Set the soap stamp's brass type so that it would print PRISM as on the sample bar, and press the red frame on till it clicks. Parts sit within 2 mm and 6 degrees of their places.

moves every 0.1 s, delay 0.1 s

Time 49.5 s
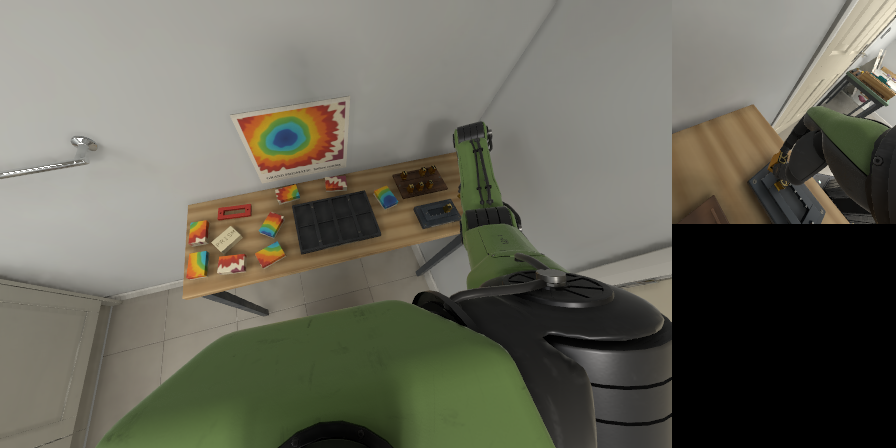C563 R609657358501599513558510419007t515531624i515561625m507544563r490542556e577602300 E489563

R483505496494518503500
R483505494493517502500
R483506493493517501500
R484504493494514501500
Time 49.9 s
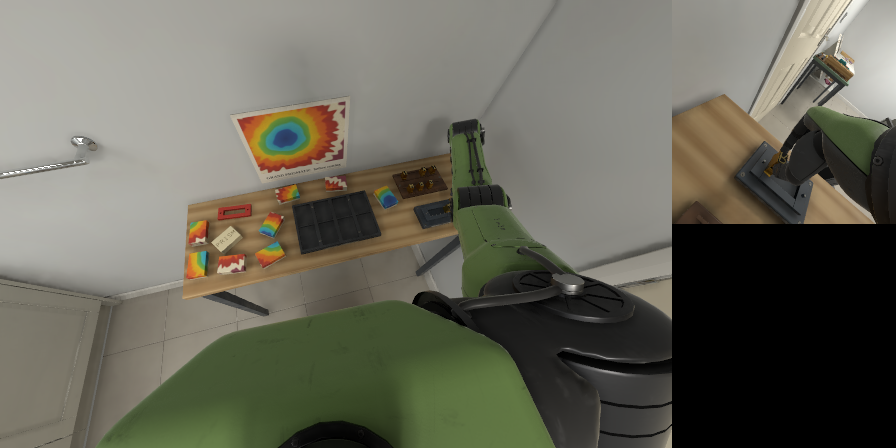C563 R602660356500600504535503406007t515531624i515561625m507544563r490542556e572595310 E489563

R488502494495510500500
R493501496497505500500
R498500498499502500500
hold
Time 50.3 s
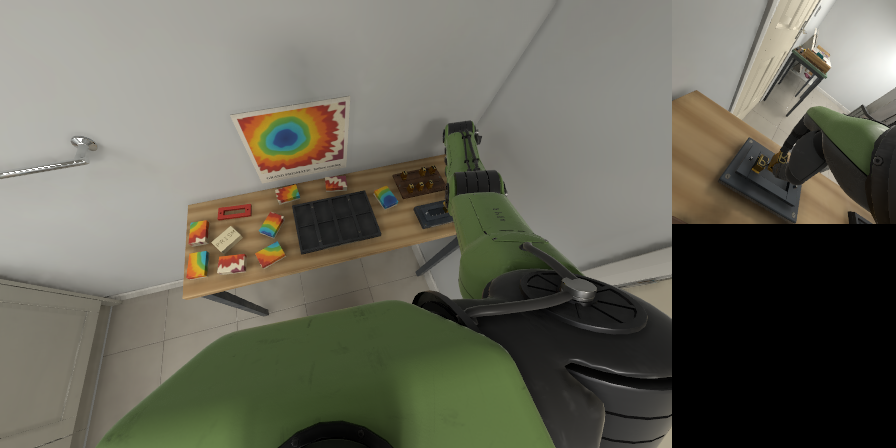C563 R599661354500600499526499403007t515531624i515561625m507544563r490542556e570592313 E489563

hold
hold
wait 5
R500500499500501499500
hold
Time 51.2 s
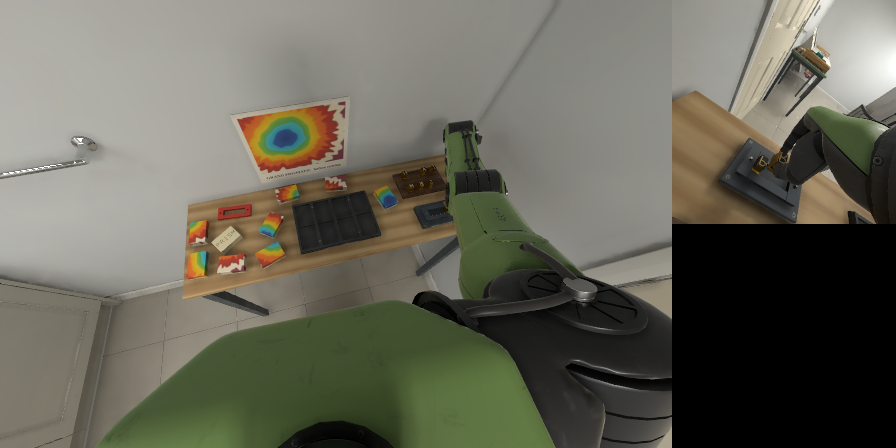C563 R599661354501600499525499403007t515531624i515561625m507544563r490542556e570592313 E489563

R500500500500501499500
hold
hold
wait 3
R499500501501500499500
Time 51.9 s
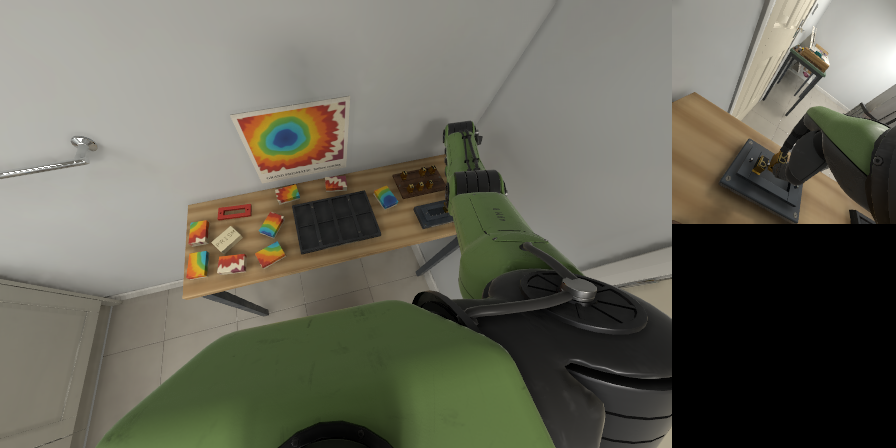C563 R599661354501600499524499403007t515531624i515561625m507544563r490542556e570592313 E489563

hold
R499500500500500500500
hold
R500499500
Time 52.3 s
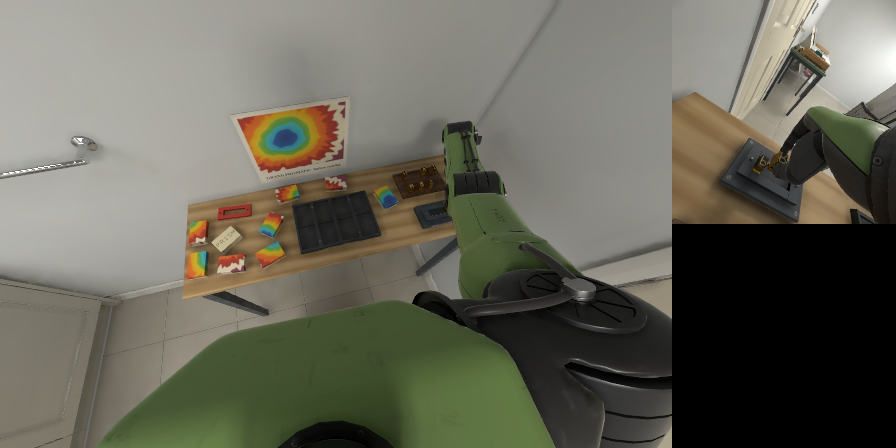C563 R599661354502600500524499403007t515531624i515561625m507544563r490542556e569593312 E489563

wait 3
R500502500
R500509500e500509500
R500516500e500519499
R500519500e500523499
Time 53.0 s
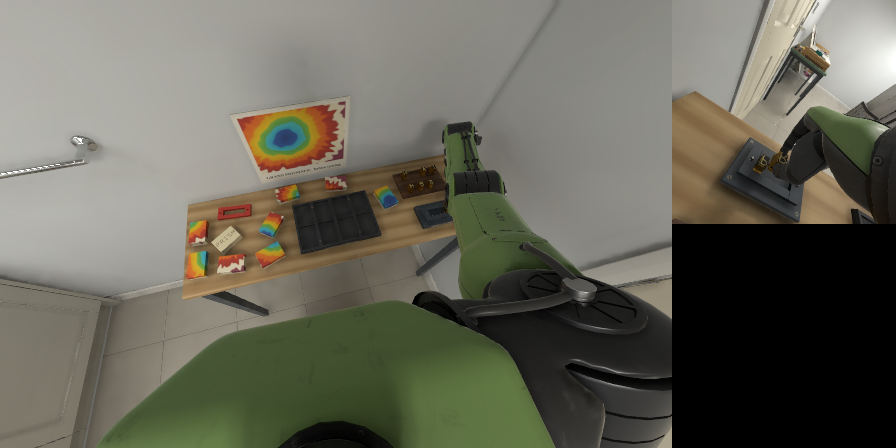C563 R599661354502600500524499403007t515531624i515561625m507544563r490542556e569594313 E489563

R500516501e500517500
R500509500t500511497m500501499r500501500e500510500
hold
hold
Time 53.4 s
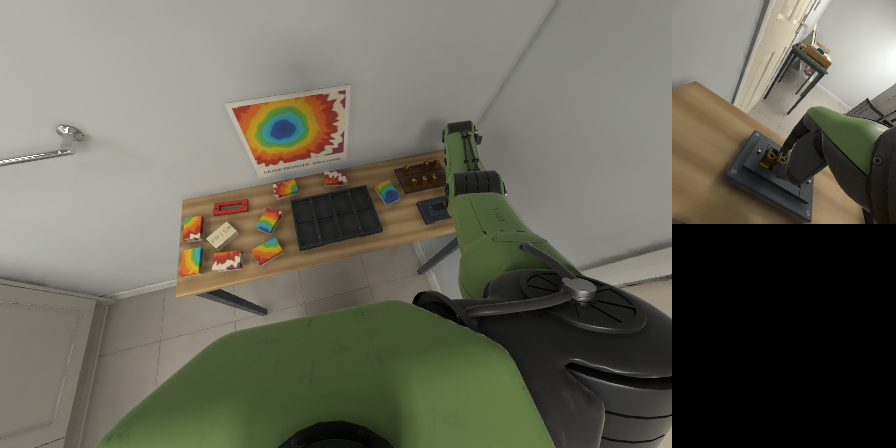C563 R599661354502600500524499403007t515531624i515561625m507545563r490543556e569593312 E489563

hold
hold
R499501500
R499503500
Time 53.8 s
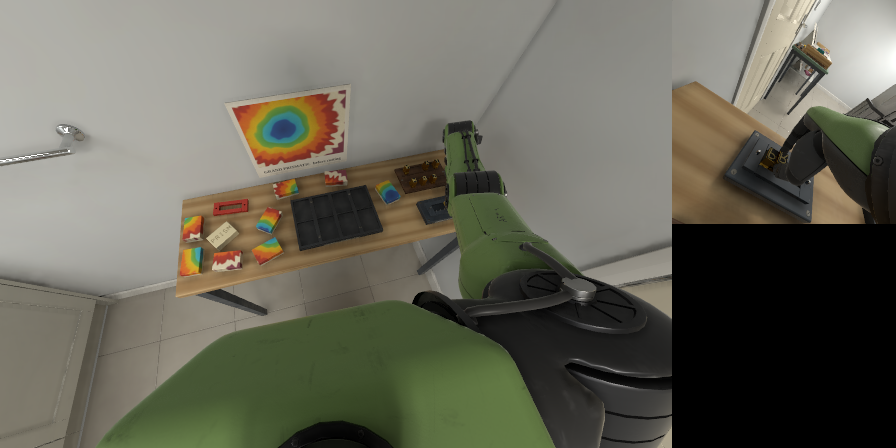C563 R599661354502600500524499403007t514531624i515561625m507545562r490543556e570593312 E489563

R500505500e500506500
R500504500e501507500
hold
hold
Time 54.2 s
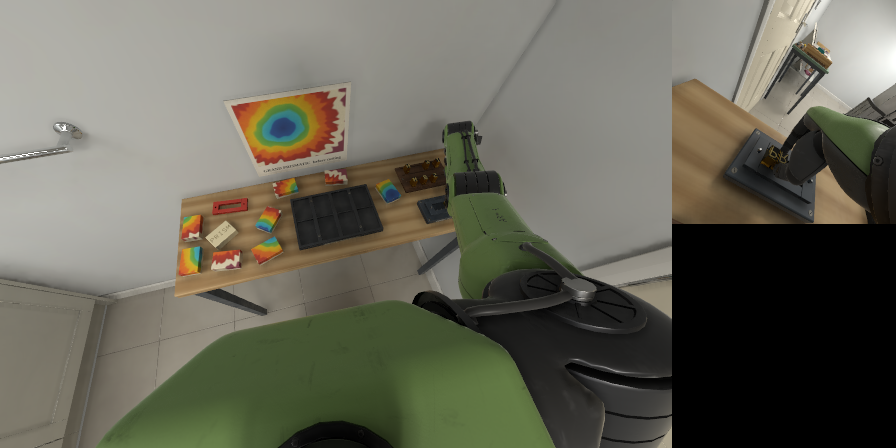C563 R599661354502600500524499403007t514531624i515562625m507545562r490543556e570593313 E489563

hold
R500501500t501508498i501492498
Rt500502500i500498500
Rt500499500i500501500
Rt500498500i500502500
Rt500497500i500503500
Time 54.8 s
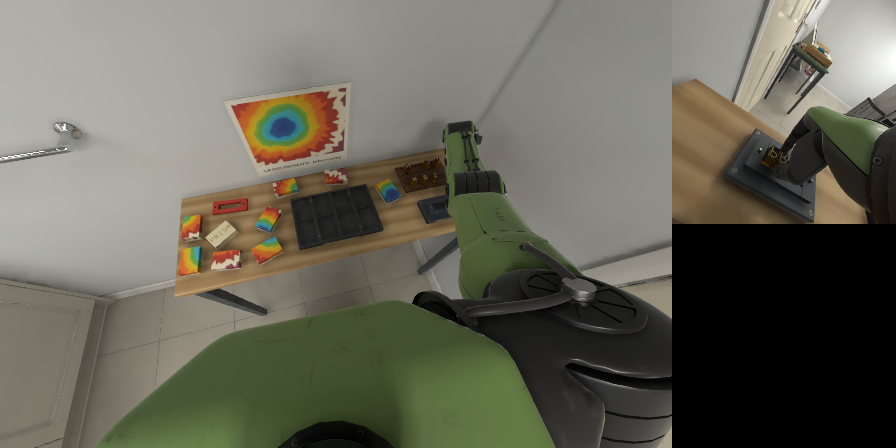C563 R599661354502600500524499403009t514531624i515563626m507545562r490543556e570593313 E489563

Rt500496500i500504500m500500501
Rt501495500i500505500m500500502r500498504
Rm500498507r500497506
Rm499499508r500497507
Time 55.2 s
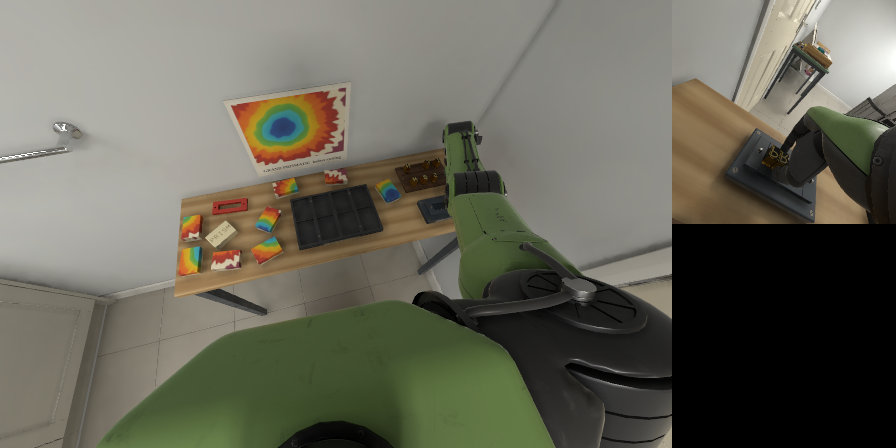C563 R599661354502600500524499403015t514526624i515567626m507545563r490543557e569593313 E489563

Rm499499508r500499506
hold
hold
Rm500500502r500500501
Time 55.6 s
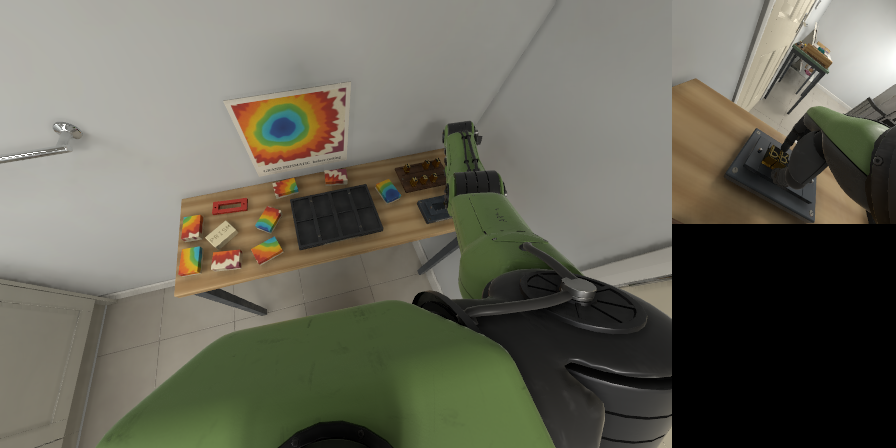C563 R599661354502600500524499403017t515524624i515570626m506543573r490540566e569593313 E489563

hold
R500499500
R500495500
R500491500499500501500
R500489500498500503500
R502489502498500504500
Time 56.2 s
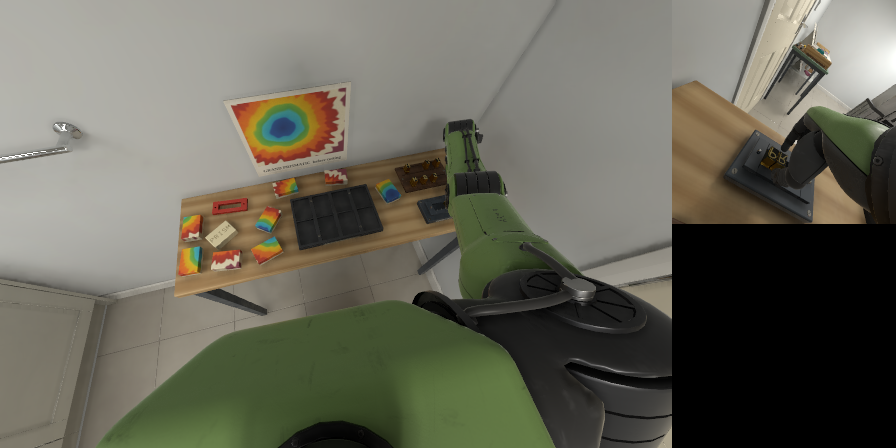C563 R599659354501600498524498403017t515524624i515570626m506543574r490540566e570591313 E489563

R510489504501498503500
R519488508505495501500
R530486510508491500500
R537484511509488498500
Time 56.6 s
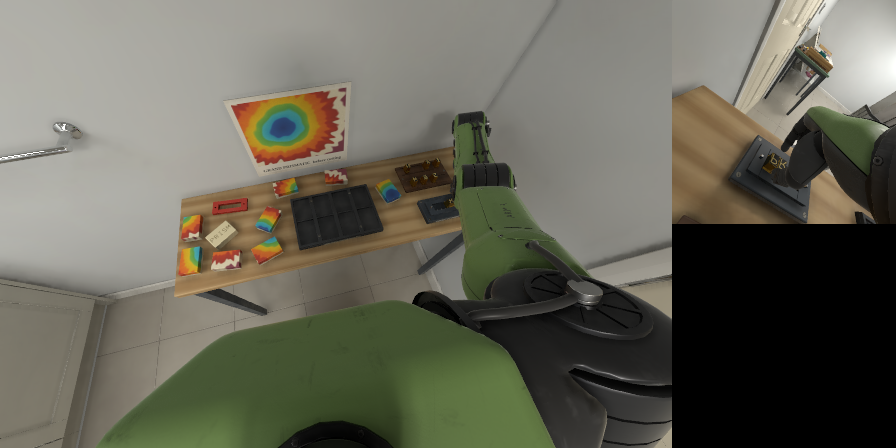C563 R605654357498600502529502404017t515524624i515570626m506543574r490540566e574589313 E489563

R537483508508486496500
R532486504507486494500
R527490500506486493500
R523493497504486492500
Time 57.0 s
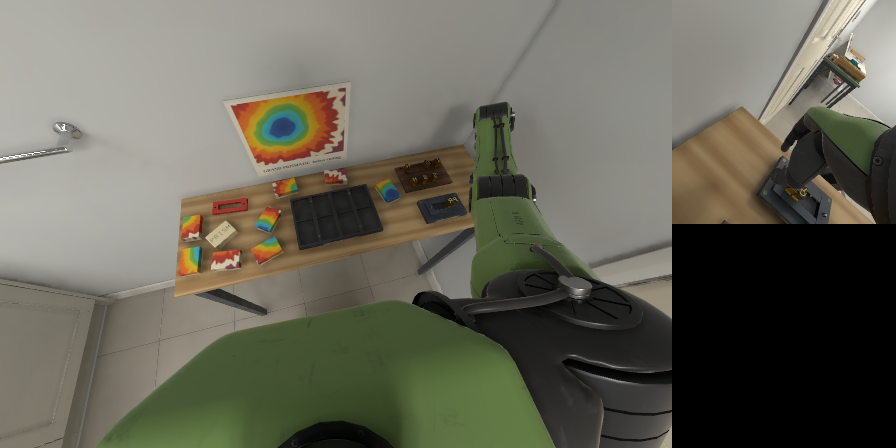C563 R620647360502599513548511413017t515524624i515570626m506543574r490540566e582593305 E489563

R520497494503486491500
R517500493503486491500
R515504493503486491500
R514507493503486491500
